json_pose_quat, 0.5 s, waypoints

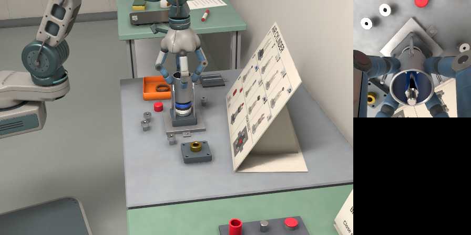R 557 -304 155, 0 0 -100, 97 -25 0, 51, tips 0 -35 156, 35 0 157, 0 35 157, -35 0 157. Base. Camera 98 -1490 767, 30 81 -51, 93 -37 -4
{"arm": {"position": [0.557, -0.304, 0.155], "rotation": [0.001, 0.791, 0.612, 0.002], "gripper": 0.051, "thumb": [0.000, -0.035, 0.156], "index": [0.035, 0.000, 0.157], "middle": [0.000, 0.035, 0.157], "ring": [-0.035, 0.000, 0.157]}, "base": [0.000, 0.000, 0.000]}

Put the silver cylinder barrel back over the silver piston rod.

{"arm": {"position": [0.557, -0.304, 0.141], "rotation": [0.002, 0.792, 0.611, 0.003], "gripper": 0.036, "thumb": [0.000, -0.022, 0.152], "index": [0.015, 0.002, 0.149], "middle": [0.000, 0.014, 0.149], "ring": [-0.014, 0.002, 0.149]}}
